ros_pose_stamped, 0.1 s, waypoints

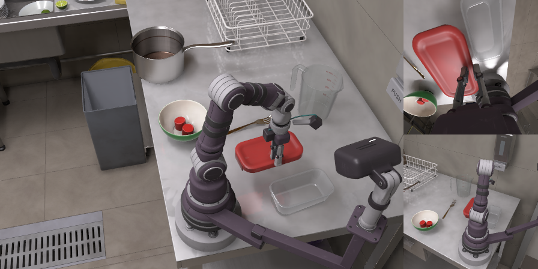R 177 -90 142, 0 -4 -100, -62 -78 3, 11. Camera -515 -320 1022, 56 36 -75, 54 -84 -1
pose: {position: {x: 0.1768, y: -0.0897, z: 0.1415}, orientation: {x: 0.944, y: -0.329, z: 0.007, w: 0.019}}
gripper: {position: 0.0110}

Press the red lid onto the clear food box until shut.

pose: {position: {x: 0.1682, y: -0.1217, z: 0.1351}, orientation: {x: 0.946, y: -0.323, z: 0.008, w: 0.028}}
gripper: {position: 0.0000}
